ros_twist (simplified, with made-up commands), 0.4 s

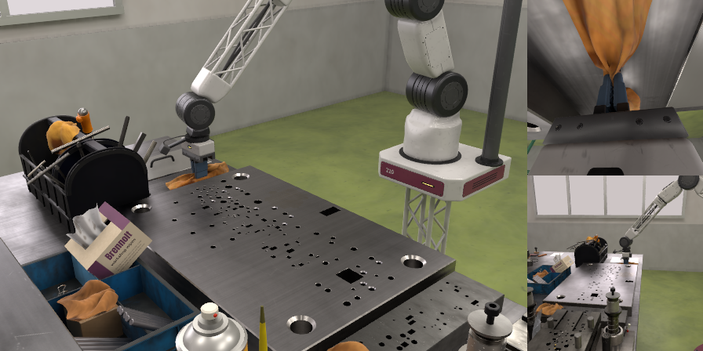R 846 -213 26, 0 0 -100, 1 -100 0, 2. Camera 1603 1054 632, -57 -72 -39, -78 62 -2

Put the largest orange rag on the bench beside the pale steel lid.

twist: {linear: {x: 0.000, y: 0.003, z: -0.016}, angular: {x: -0.01, y: -0.01, z: -0.02}}
gripper: {position: 0.000}
